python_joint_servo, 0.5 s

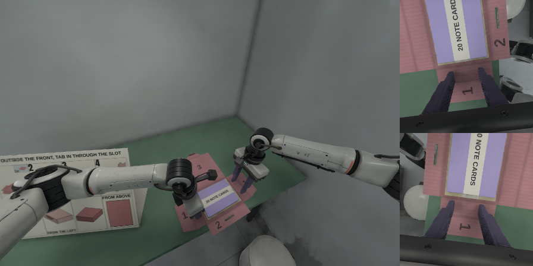R joints 70 41 -87 94 -98 77 -64, 455 -169 35, -7 12 -99, 89 45 -1, 50. L joints 61 24 -86 111 -120 85 22, 361 19 34, 6 -12 -99, -89 -45 0, 50. Torso joints 404. Base. Head 0 40. Camera 155 0 583, 77 0 -64, 0 -100 0
right.servo_j([1.222, 0.711, -1.525, 1.636, -1.718, 1.350, -1.118])
right.gripper.move(0.050)
left.servo_j([1.061, 0.415, -1.494, 1.937, -2.103, 1.486, 0.388])
left.gripper.move(0.050)
torso.move(0.404)
base.move(0.000, 0.000, 0.000)
head.move(0.000, 0.699)

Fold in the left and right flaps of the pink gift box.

right.servo_j([1.270, 0.733, -1.554, 1.640, -1.802, 1.403, -1.111])
left.servo_j([1.096, 0.443, -1.504, 1.986, -2.023, 1.614, 0.410])
